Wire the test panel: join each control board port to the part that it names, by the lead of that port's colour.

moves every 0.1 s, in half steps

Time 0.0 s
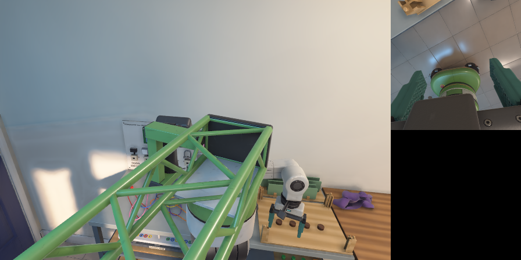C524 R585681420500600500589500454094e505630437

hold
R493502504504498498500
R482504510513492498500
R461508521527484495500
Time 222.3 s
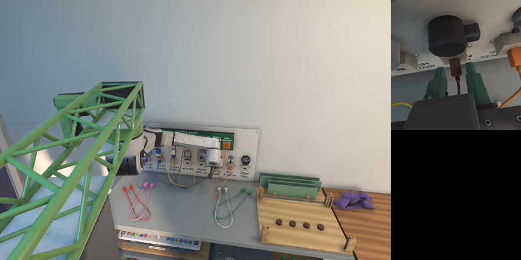C524 R531703562512571570599500483029e445630518

R480462410499502501500e479474508
R470462398495514506500e465468508
R462468395489528512500e449466507
R456474398485542516500e439456506
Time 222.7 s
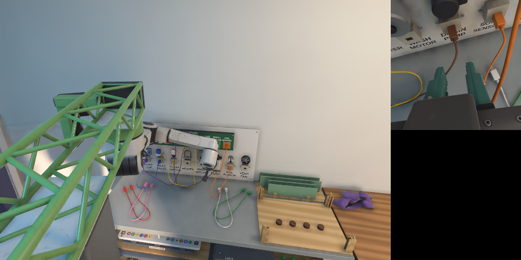C524 R524695541516574566596503473029e438624519

R456478401482552519500e439450503
R462480403481556520500e446448502
R466484402481558520496e458450498
R473492400482560519500e473452497
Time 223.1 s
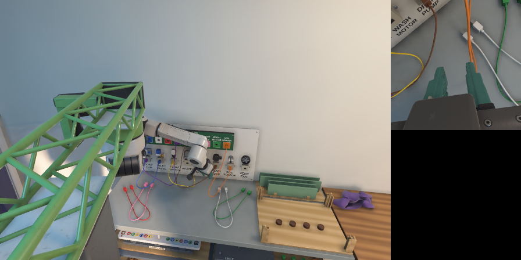C524 R516691520528584547578509438029e427613520

R482500397485560519500e490456502
R494510395486560517500e511472503
R506518395486560517500e530486506
R516522399486560517500e551490507
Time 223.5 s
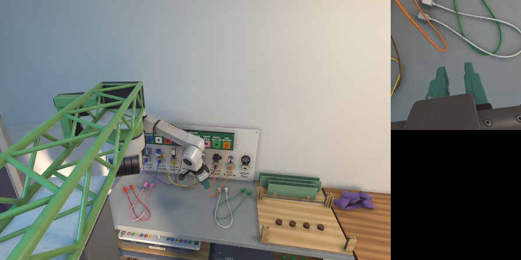C524 R514692501532591528547510413025e428607520

R526528403488560519500e572496508
R536532407488558519500e586506505
R546536414489554517500e599516497
R553546426489546514500e597528493
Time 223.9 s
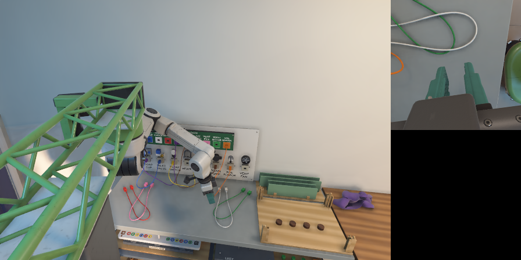C524 R521699479525597505500505400025e446608521

R555552442492536512500
R539548465495520506500
R521536484
R507518496
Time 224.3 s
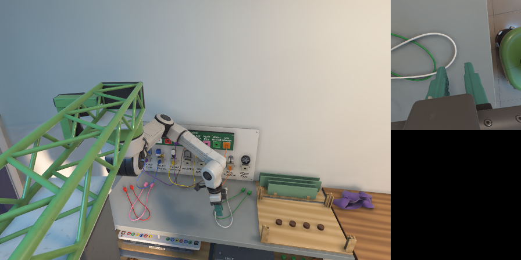C524 R530709471520598496483500401025e459616519

hold
hold
R500500500
R501502499500500500497
R506510500500500500497
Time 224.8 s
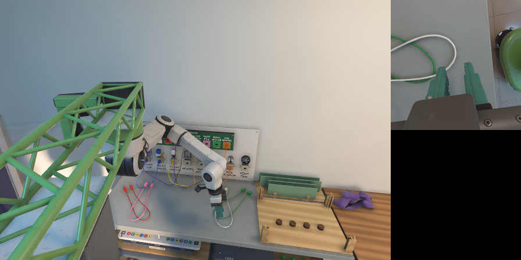C524 R530710470521598497484500401025e460617518

R511520500
R523540499
R528556499e529538486
R523564499e528540485
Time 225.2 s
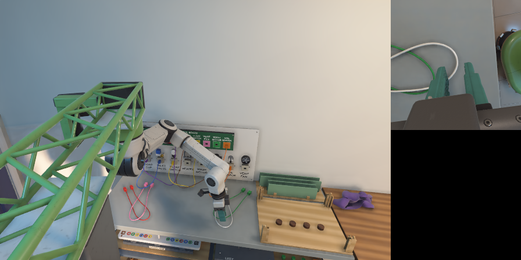C524 R534716470520598496483500401025e464623517

R513562501e518538487
R504548501
R501530499
R500514500
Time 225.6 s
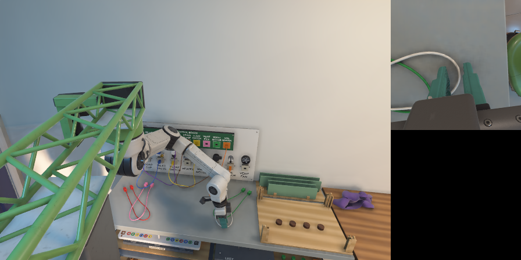C524 R536728470520598496484500401022e466629514

hold
hold
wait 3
R500500500
R500504500
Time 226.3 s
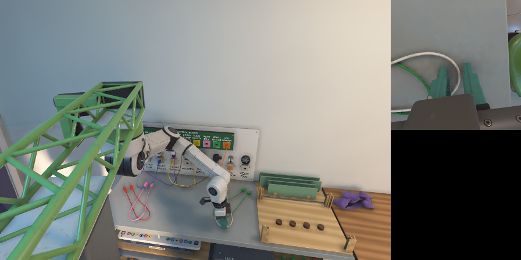C524 R536729470521598497483500401022e466630514

R500506500
R499506499
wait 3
R500500500500500500477
hold
hold
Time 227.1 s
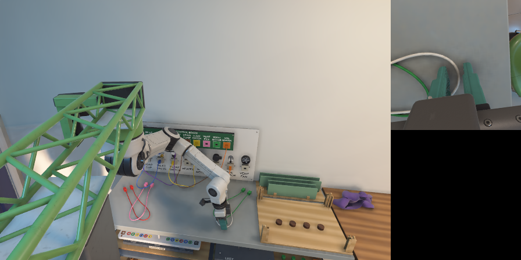C524 R536730470521598496483500401022e466631514

hold
hold
hold
hold
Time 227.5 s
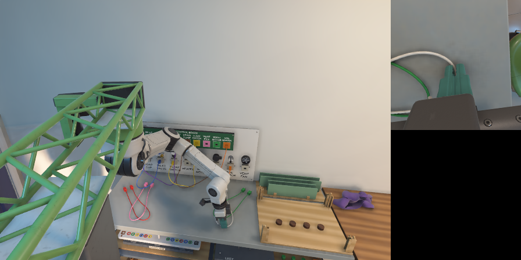C524 R536730470520598496483500401003e466631514

hold
hold
hold
R501486501
R500470503499498501500
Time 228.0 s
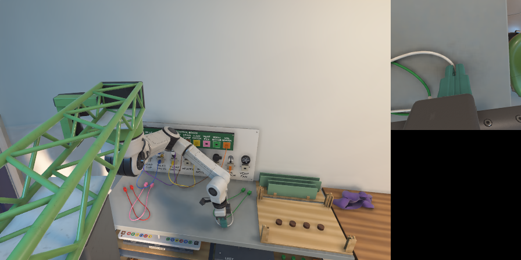C524 R536728471520598496484500401002e466630514

R500448506496496504500
R502430507493494507500e493452513
R503418514490494507500
R506416522490494507500
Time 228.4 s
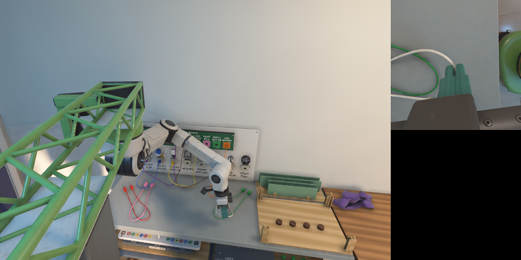C524 R536716472517598493487495401002e464621517

R507420537490492507500
R513426548492492506500e480460509
R514430555492494506500
R514432555493494507500
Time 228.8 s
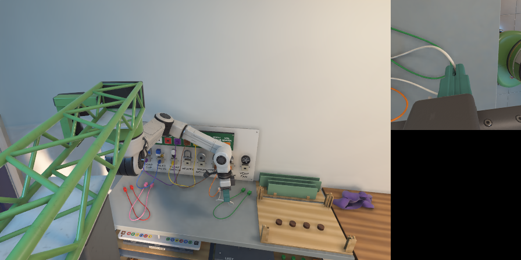C524 R539698483512598487493487401002e460613519

R514432555493492507500
R513432553493492507500
R513430553490494507500e499470501
R514430555490494507500e501470501
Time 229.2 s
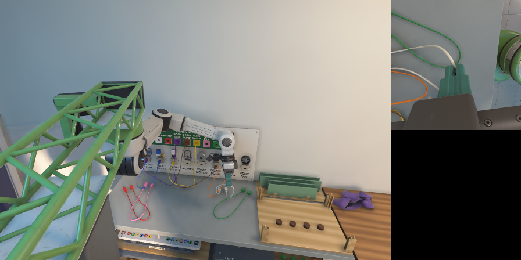C524 R542683495507598481499481402002e458608519

R514430555492494506500
R513430551493492507500
R510424542493492507500e515466495
R509418531493494507500e517462494
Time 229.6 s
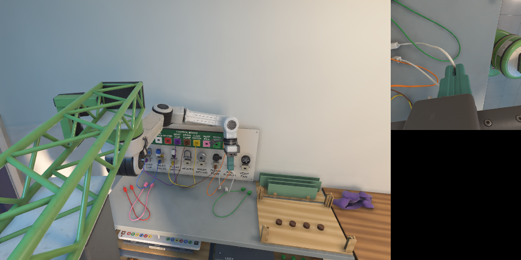C524 R544667505504597476506476403002e460602519

R505414518492494506500e511460494
R503412508490492507500e511462494
R503410503490492507500e513462493
R503414500492494509500e515460490
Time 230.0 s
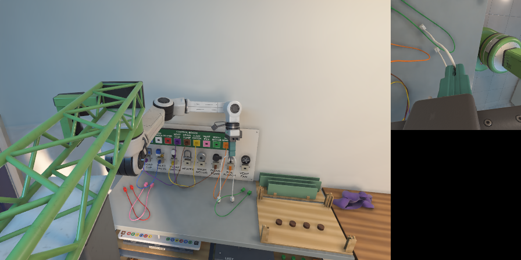C524 R545649507500595470512470405002e462593517

R501418501493494507500e515462490
R501424501495494506500e512466490
R501444501494496503500
R501466501496498502500
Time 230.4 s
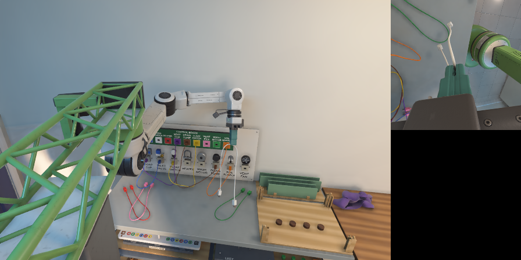C524 R545635507498594466516466407002e465587515

R500484500
hold
hold
hold
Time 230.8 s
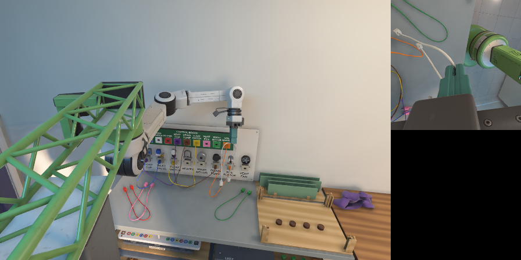C524 R545633507498594465517466407002e465586515

hold
hold
hold
hold
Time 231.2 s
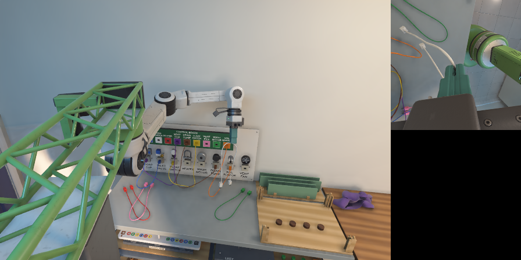C524 R545634507498594465517466407002e465586515

hold
hold
hold
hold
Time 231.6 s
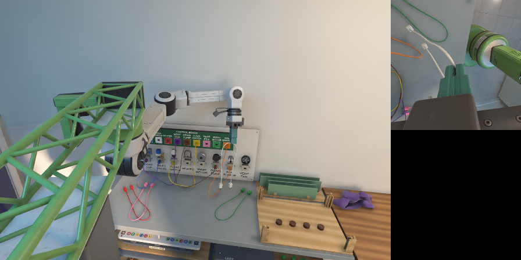C524 R545634507498594465517466407002e465586515

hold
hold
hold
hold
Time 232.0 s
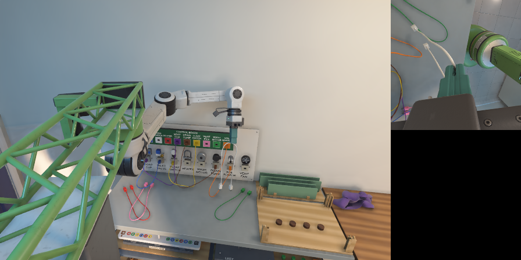C524 R545634507498594465517466407002e465586515

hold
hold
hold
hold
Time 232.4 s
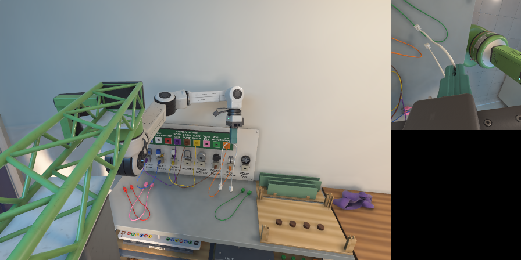C524 R545634507498594465517466407002e465586515

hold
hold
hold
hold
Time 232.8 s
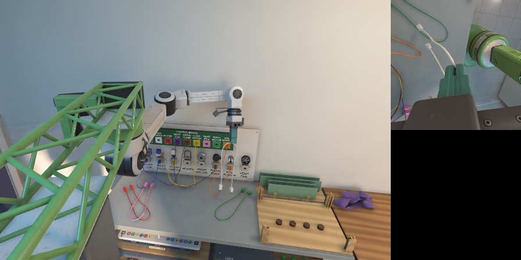C524 R545634507498594465517466407002e465586515

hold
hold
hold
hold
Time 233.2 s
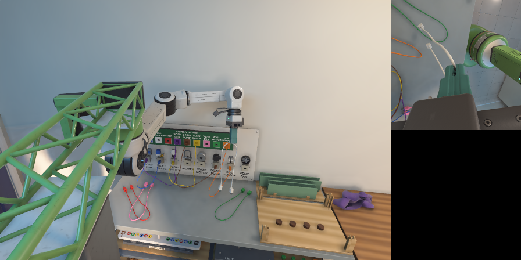C524 R545634507498594465517466407002e465586515

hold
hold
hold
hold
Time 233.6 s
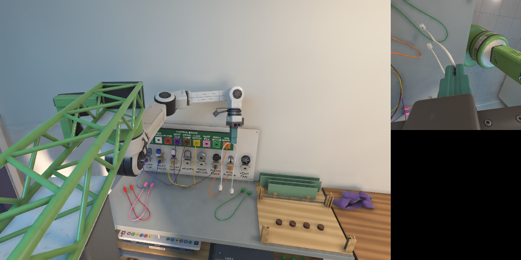C524 R545634507498594465517466407002e465586515

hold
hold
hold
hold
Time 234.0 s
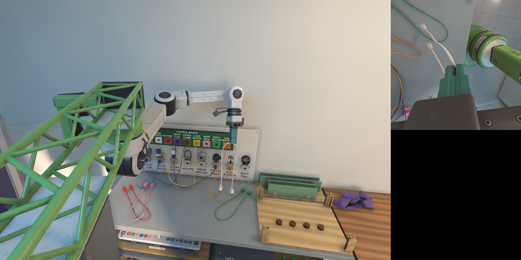C524 R545634507498594465517466407002e465586515

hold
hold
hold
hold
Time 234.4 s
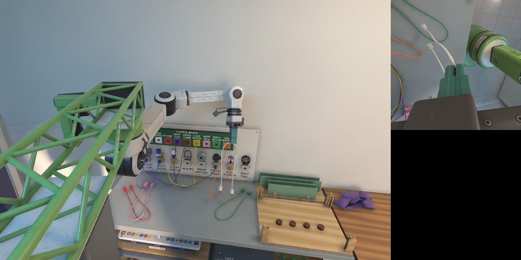C524 R545634507498594465517466407002e465586515

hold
R488500489497498500500
R472502477494496500500
R449506458491492497500e435504516
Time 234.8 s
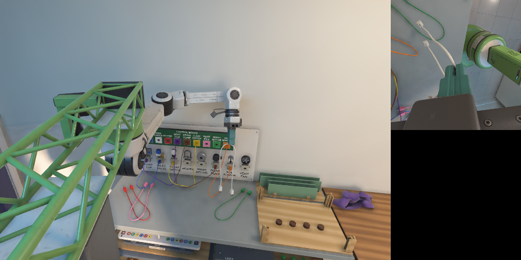C524 R542634504499593463519464409002e462587516

R430508443487488496500e409508518
R415508439483486495500e390518517
R406508445481486493500e384528512
R399508465481486493500e376532504
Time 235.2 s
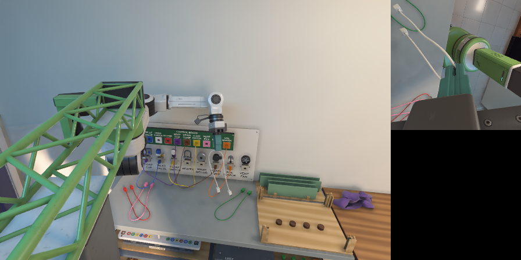C524 R523636492507588453525453415002e440590520

R394510487482486496500e373538495
R391510510482486496500e374540485
R393510523483486495500e378538475
R395510527483488495500e384540468
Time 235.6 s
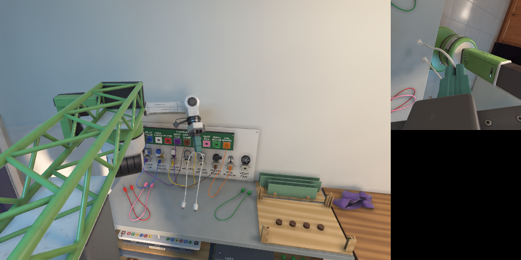C524 R501638495516581444532442425002e413597517

R396510528484488496500e389538461
R398510530484488496500e401538456
R399512528484488496500e407536453
R402516528484486496500e416536449
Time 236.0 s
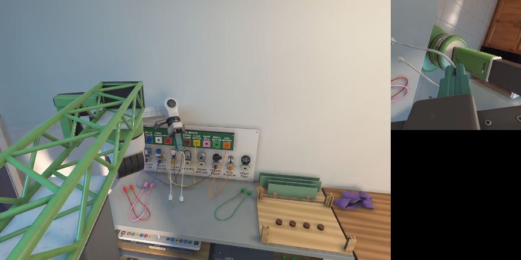C524 R479641501524574437536433435002e391606507

R407522525484486496500e428538448
R428538518483486495500e444546455
R456558505486486495500e461552463
R493566490496490499500e480542478
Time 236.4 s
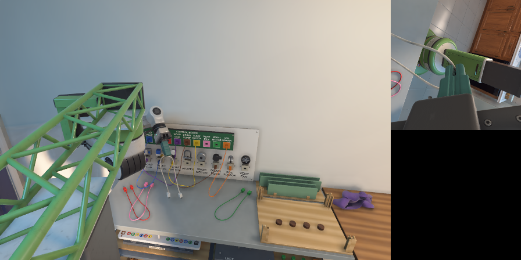C524 R466651504534565432540425447002e378616497

R522562480507494504500
R540562469516496507500
R547556468520496508500
R551552466520496508500
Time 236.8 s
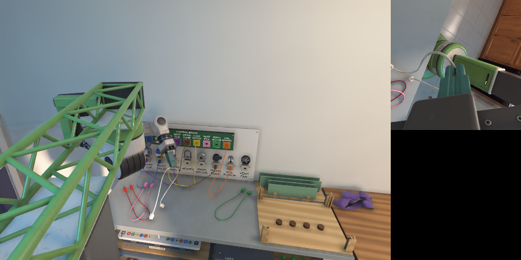C524 R475663497532574441545433441002e379620498

R553550465519496507500
R554552463520494505500e529500522
R556552462521496506500
R557554460521496506500
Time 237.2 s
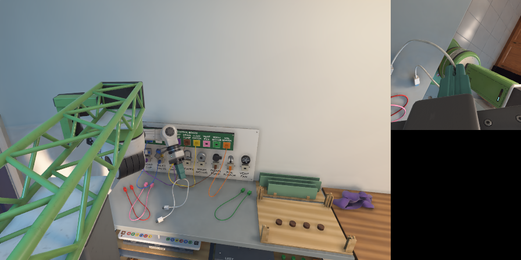C524 R486675489530583454550445433002e386621503

R557554460520496508500
R557556460520496508500
R560558460523496508500
R560560460523494508500
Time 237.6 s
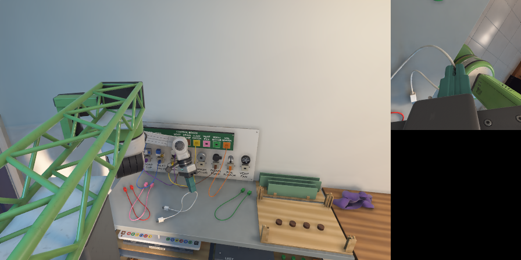C524 R497686482526590466554457428002e400621511

R560562460523494508500e606504539
R561564459523496508500e618510535
R560566457523496508500e628520525
R561568459523496508500
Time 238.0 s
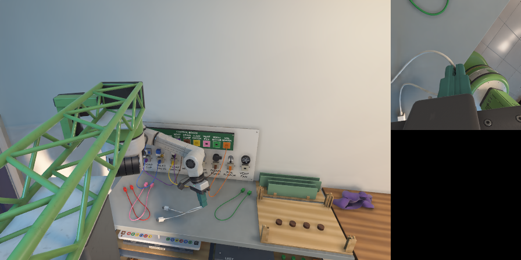C524 R512701472521596485559475423002e425624518

R558568459523494508500
R556566462523494508500
R550564465521496506500
R546562469520496508500e607538474
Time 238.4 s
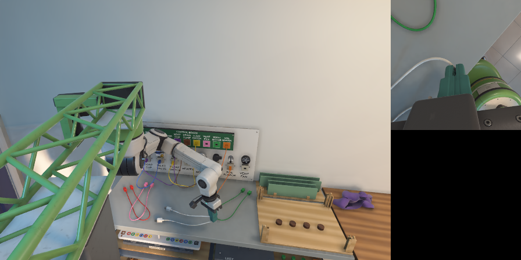C524 R522714465517599499562489423002e451633516

R542560471519496507500e598534469
R537552475517498505500
R529544478514498505500
R519532485510498504500
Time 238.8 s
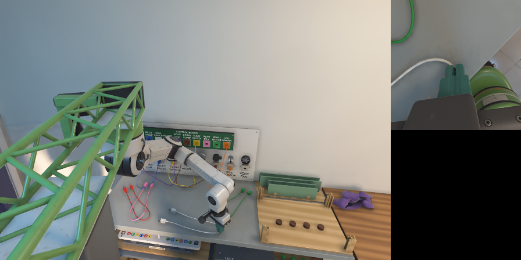C524 R530727459511599512565502424002e469640510

R513520493
R506508497503500500500
R501502499
hold
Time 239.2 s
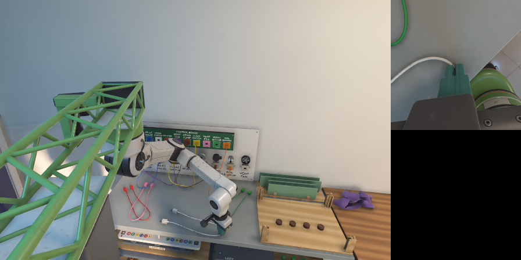C524 R531728459511598515565504424002e472643508

hold
R500498500500500500523
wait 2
R500500500
hold
